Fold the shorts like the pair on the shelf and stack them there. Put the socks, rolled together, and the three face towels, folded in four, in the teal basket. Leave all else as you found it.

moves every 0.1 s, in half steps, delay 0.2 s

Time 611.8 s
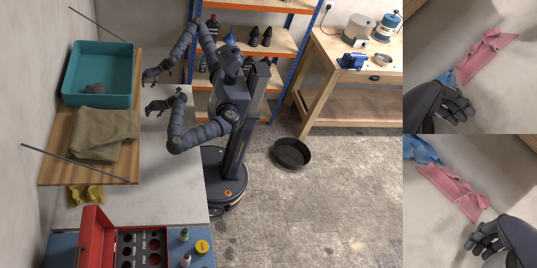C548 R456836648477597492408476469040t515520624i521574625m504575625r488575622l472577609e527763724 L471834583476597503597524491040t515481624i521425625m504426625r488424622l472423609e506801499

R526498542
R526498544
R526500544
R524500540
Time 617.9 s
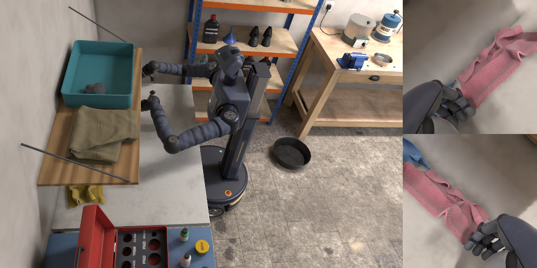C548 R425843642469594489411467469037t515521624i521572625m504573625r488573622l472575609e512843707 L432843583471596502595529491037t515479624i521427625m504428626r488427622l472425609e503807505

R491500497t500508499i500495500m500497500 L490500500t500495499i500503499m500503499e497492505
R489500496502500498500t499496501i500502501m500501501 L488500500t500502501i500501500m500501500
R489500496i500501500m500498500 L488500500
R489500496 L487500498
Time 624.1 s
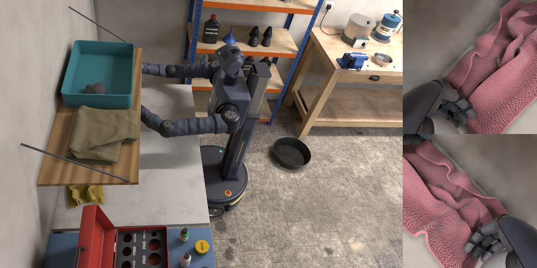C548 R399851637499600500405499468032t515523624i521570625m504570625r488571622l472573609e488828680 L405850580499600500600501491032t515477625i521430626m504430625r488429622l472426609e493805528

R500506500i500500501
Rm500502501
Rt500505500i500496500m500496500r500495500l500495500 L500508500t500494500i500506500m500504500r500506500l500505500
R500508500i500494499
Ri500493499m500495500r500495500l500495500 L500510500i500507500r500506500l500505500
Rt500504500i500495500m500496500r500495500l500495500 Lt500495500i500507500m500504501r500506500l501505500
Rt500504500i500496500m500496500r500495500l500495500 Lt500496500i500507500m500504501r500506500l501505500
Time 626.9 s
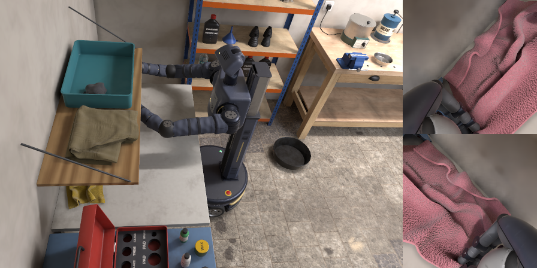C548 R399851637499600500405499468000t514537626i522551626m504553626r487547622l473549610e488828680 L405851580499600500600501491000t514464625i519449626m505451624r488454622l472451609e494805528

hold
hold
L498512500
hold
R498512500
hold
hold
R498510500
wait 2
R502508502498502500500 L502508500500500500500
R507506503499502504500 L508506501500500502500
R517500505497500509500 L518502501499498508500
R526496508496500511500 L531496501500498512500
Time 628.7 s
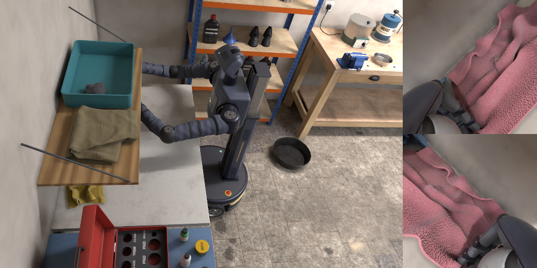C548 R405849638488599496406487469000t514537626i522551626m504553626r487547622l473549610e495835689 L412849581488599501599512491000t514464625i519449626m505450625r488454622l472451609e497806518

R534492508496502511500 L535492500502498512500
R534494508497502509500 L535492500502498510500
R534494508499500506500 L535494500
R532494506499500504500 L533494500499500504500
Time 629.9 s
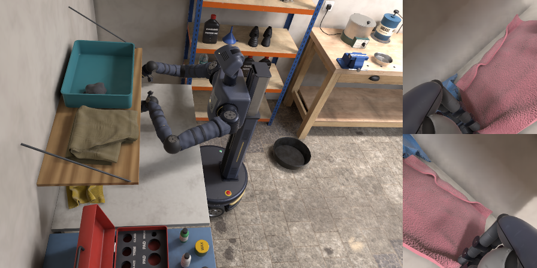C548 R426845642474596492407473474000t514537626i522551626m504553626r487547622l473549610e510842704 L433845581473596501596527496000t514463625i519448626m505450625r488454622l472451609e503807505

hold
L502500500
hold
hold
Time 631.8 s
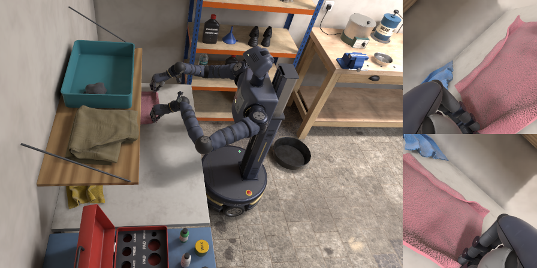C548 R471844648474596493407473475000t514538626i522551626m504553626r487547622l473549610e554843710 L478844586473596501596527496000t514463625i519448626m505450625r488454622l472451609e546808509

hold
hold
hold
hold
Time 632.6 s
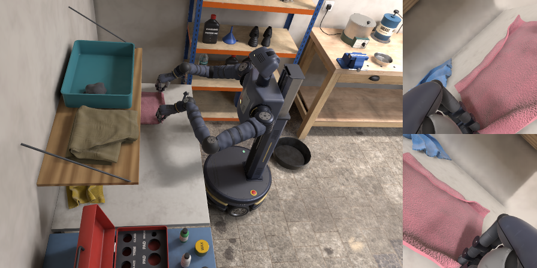C548 R475844649474596493407473475000t514538626i522551626m504553626r487547622l473549610e558843711 L482844586473596501596527496000t514463625i519448626m505450625r488454622l472451609e550808510

hold
hold
R500492500e500492500 L500492500e500492500
R500480500e500482500 L500482500e500482500
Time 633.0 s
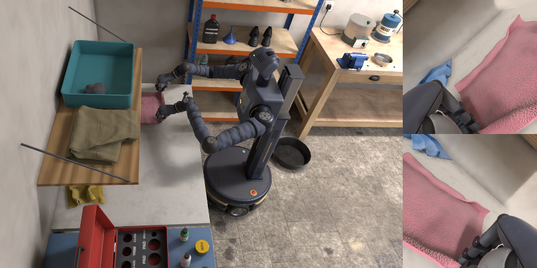C548 R475844649474596493407473475000t514538626i522551626m504553626r487547622l473549610e558843711 L482844586473596501596527496000t514463625i519448626m505450625r488454622l472451609e550808510

R500468500e500468500 L500468500e500468500
R502458500e500460500 L502458500e500460500
R500450500e498454500 L502448500e500454500
R500448500e496454499 L500448500e500454500
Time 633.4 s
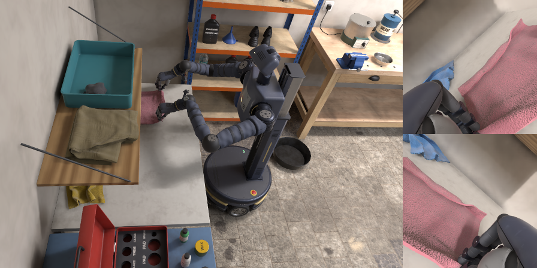C548 R475838649474596493407473475000t514538626i522551626m504553626r487547622l473549610e558836710 L482838586473596501596527496000t514463625i519448626m505450625r488454622l472451609e550801510

R500454500e498456500 L500452500e500456500
R502458500e500458500 L500458500e500458500
R502458500e500458500 L500458500e500458500
R500458500e500458500 L500458500e500458500
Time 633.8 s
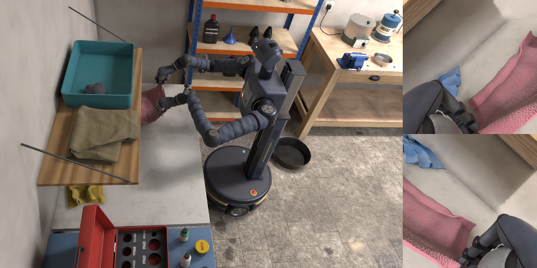C548 R475828648474596493407473475000t514538626i522551626m504553626r487547622l473549610e558827710 L482828586473596501596527496000t514463625i519448626m505450625r488454622l472451609e550792510

R500458500e500458500 L500458500e500458500
R500458500e500458500 L500458500e500458500
R500458500e500458500 L500458500e500458500
R500460500e500460500 L502458500e500458500
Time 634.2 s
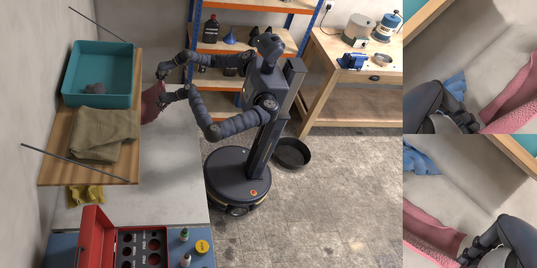C548 R475819649474596493407473475000t514538626i522551626m504553626r487547622l473549610e557818710 L482819586473596501596527496000t514463625i519448626m505450625r488454622l472451609e550783510

R500462500e500462500 L502462500e500460500
R502464500e502462500 L500464500e500464500
R502460500e502460500 L500460500e500460500
R500456500e500458500 L500458500e500458500
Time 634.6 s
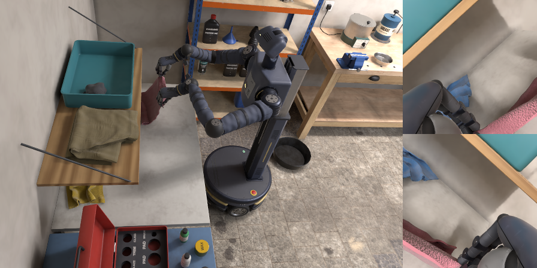C548 R475810649474596493407473475000t514538626i522551626m504553626r487547622l473549610e558809710 L482810586473596501596527496000t514463625i519448626m505450625r488454622l472451609e550774510

R500462500e502460500 L500462500e500460500
R500474500e506466501 L500472500e500466500
R500486500e504480501 L500486500
hold
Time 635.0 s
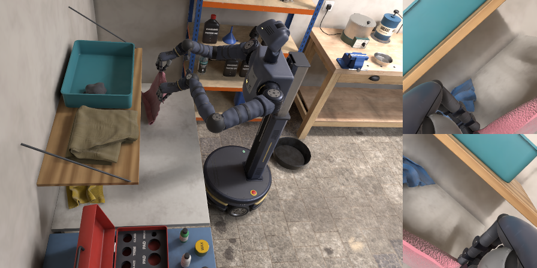C548 R475802648474596493407473475000t514538626i522551626m504553626r487547622l473549610e558801710 L482802586473596501596527496000t514463625i519448626m505450625r488454622l472451609e550766510

hold
hold
hold
L502498500
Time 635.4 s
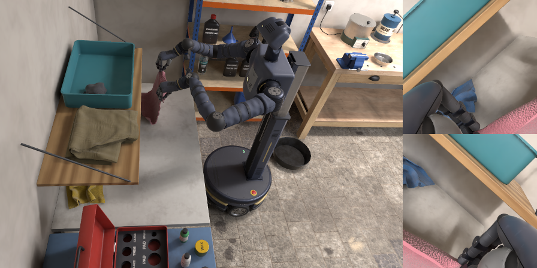C548 R475802649474596493407473475000t514538626i522551626m504553626r487547622l473549610e558800711 L482802586473596501596527496000t514463625i519448626m505450625r488454622l472451609e550765510

hold
hold
hold
R504494499 L504494499
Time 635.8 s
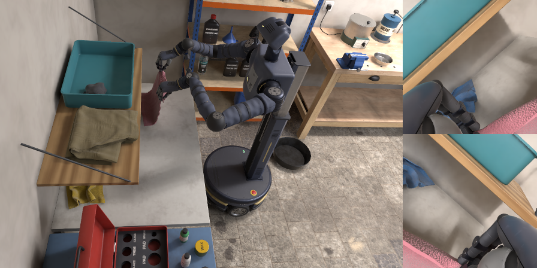C548 R475802649474596493407473475000t514538626i522551626m504553626r487547622l473549610e558800710 L482802586473596501596527496000t514463625i519448626m505450625r488454622l472451609e550765510

R508488501 L508488501
R513476504 L514476501
R519468505 L520468500500498500500
R523464504500502498500 L522464500
R523464504 L523464502500498498500
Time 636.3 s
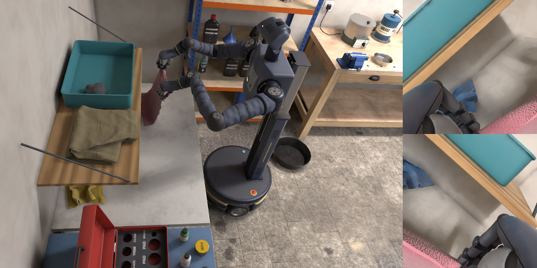C548 R477798649474596493407473475000t514538626i522551626m504553626r487547622l473549610e558799712 L484799587473596501596527496000t514463625i519448626m505450625r488454622l472451609e550763509

R523464504502502500500 L525464502
R525466504 L525466502500498500500
R525468504 L524466500500498500500
R525468504500502500500 L527468501500498500500e500476498
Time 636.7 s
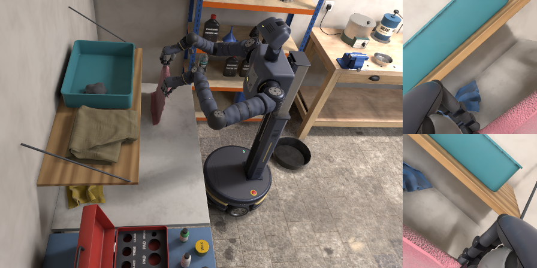C548 R482791650474596494407474476000t514538626i522551626m504553626r487547622l473549610e557796713 L489791587474597501597526498000t514463625i519448626m505450625r488454622l472451609e550760509

R527468505 L529468501500498500500
R527468505500502498500 L527470501500498498500
R527468505 L527470503500498498500
R529472503500502500500 L529470503500496500500
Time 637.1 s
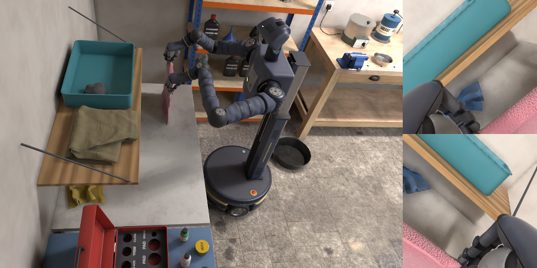C548 R487784651474596494406474477000t514538626i522551626m504553626r487547622l473549610e556793714 L495784587474596500596526499000t514463625i519448626m505450625r488454622l472451609e550755508

R531472503500502500500 L531470503
R531472505500502500500 L531472503500498500500
R531472505500504500500 L533472502
R529474505 L531474503500498500500
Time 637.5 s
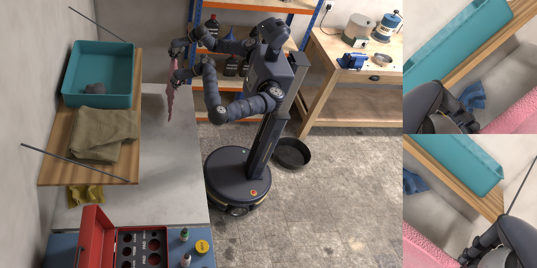C548 R494778652474596494406474478000t514538626i522551626m504553626r487547622l473549610e555790715 L501778588474597500597526501000t514463625i519448626m505450625r488454622l472451609e550752509

R523480504 L525482502
R515488503 L514488501500498498500
L506494501
R502498500
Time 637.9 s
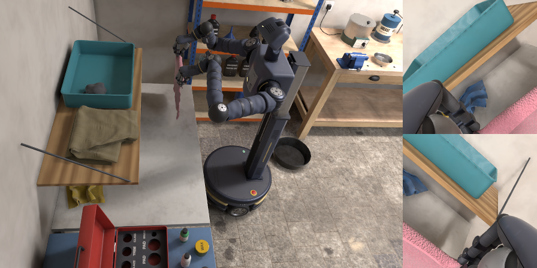C548 R499773653474596494406474480000t514538626i522551626m504553626r487547622l473549610e555788716 L507774588474596500596526502000t514463625i519448626m505450625r488454622l472451609e550750510

hold
hold
hold
hold
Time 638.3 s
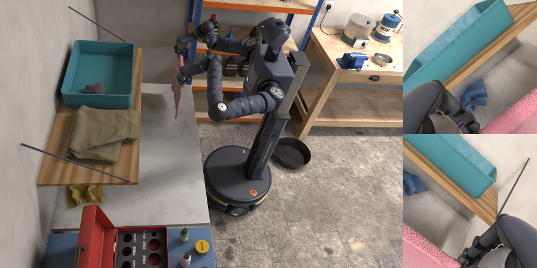C548 R500773653474597495406474480000t514538626i522551626m504553626r487547622l473549610e554788716 L507773588475597499597525503000t514463625i519448626m505450625r488454622l472451609e550749510

R500500500500502500500
hold
hold
hold
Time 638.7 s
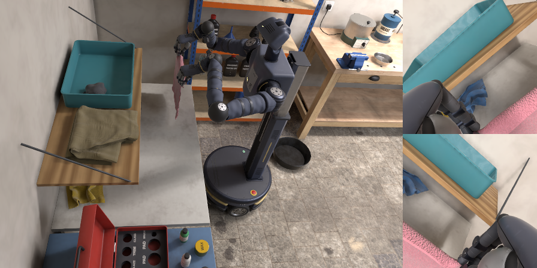C548 R500773653474597495405474481000t514538626i522551626m504553626r487547622l473549610e554788716 L507773588475597499597525503000t514463625i519448626m505450625r488454622l472451609e550749510

hold
hold
hold
hold
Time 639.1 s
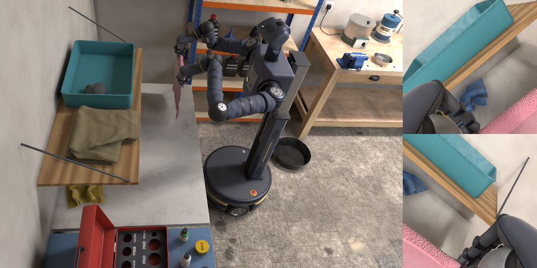C548 R500773653474597495405474481000t514538626i522551626m504553626r487547622l473549610e554788716 L507773588475597499597525503000t514463625i519448626m505450625r488454622l472451609e550749510

hold
hold
hold
hold
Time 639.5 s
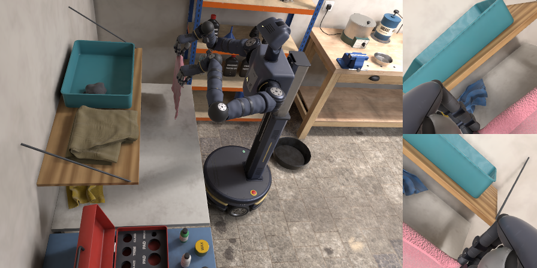C548 R500773653474597495405474481000t514538626i522551626m504553626r487547622l473549610e554788716 L507773588475597499597525503000t514463625i519448626m505450625r488454622l472451609e550749510

hold
hold
hold
hold
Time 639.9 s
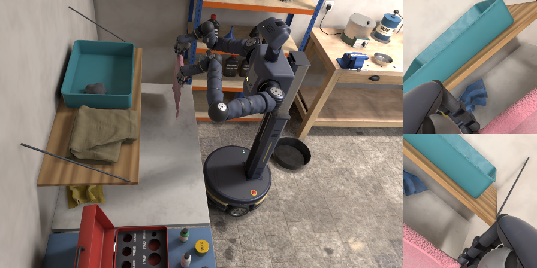C548 R500773653474597495405474481000t514538626i522551626m504553626r487547622l473549610e554788716 L507773588475597499597525503000t514463625i519448626m505450625r488454622l472451609e550749510

hold
hold
hold
hold
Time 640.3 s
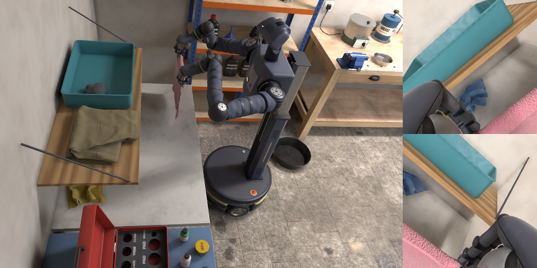C548 R500773653474597495405474481000t514538626i522551626m504553626r487547622l473549610e554788716 L507773588475597499597525503000t514463625i519448626m505450625r488454622l472451609e550749510

hold
R506504501 L508504501500500502500
R516508501 L516508501
R529516503 L529518503
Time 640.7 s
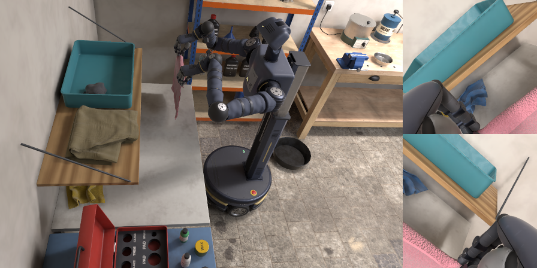C548 R500773653474597495405474481000t514538626i522551626m504553626r487547622l473549610e555788716 L507773588474597499597526503000t514463625i519448626m505450625r488454622l472451609e550750510

R535524504 L535526504e500504500
R533528504 L533528504
R525528504 L525528502
R514530501 L516530501
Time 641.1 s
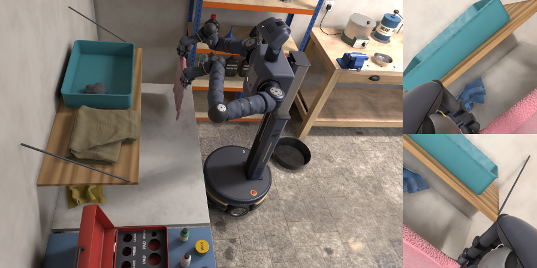C548 R506777653474596495405474481000t514538626i522551626m504553626r487547622l473549610e560791719 L513778589474596500596526503000t514463625i519448626m505450625r488454622l472451609e550751509

R506530501 L506530501
R496532499500500498500 L496532499498500500500
R486532499 L486532499
R477532498 L475530496
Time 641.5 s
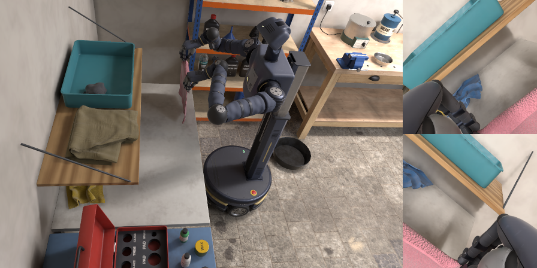C548 R509784654474597495405474481000t514538626i522551626m504553626r487547622l473549610e565794721 L516784589474596499596526503000t514463625i519448626m505450625r488454622l472451609e550755510

R471530497 L471530495
R469528495 L471528495
R469526497 L471526495
R469524497 L469522495
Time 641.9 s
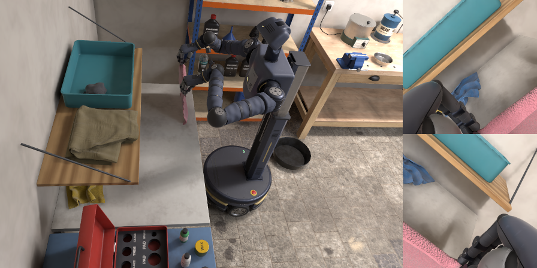C548 R503790653475597495405475481000t514538626i522551626m504553626r487547622l473549610e566797720 L511790589474596499596527502000t514463625i519448626m505450625r488454622l472451609e550759509

R469522497 L467520496e502508500
R467520496 L467520496e502504498
R467520496 L467520496
R467520496 L467520496
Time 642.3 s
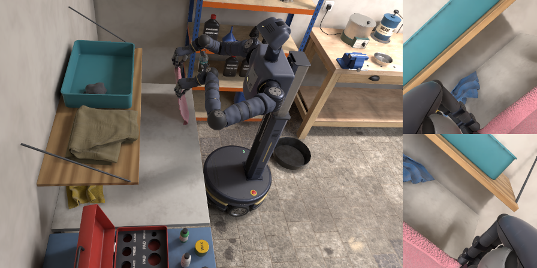C548 R497796652475597495405475481000t514538626i522551626m504553626r487547622l473549610e566799718 L504795588474596499596526503000t514463625i519448626m505450625r488454622l472451609e551761508

R467520496 L467522496
R469522497 L469522495
R471522497 L471524495
R471524497 L471524497
